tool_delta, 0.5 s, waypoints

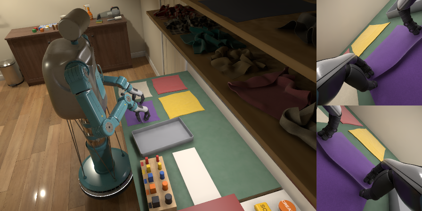R -163 1017 1198, 0 100 0, 96 0 28, 23, tips 15 18 125, 21 54 126, 5 59 126. L -209 1017 1386, 0 100 0, -98 0 -19, 18, tips 15 -27 125, 21 -60 126, 4 -60 125. Base. Camera 1033, -4 60 80, 100 6 0

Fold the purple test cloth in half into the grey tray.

R499500502501500499490t500501499i500494499m500489499 L499499502500500500488t500498499i500512500m500510500 B500500500
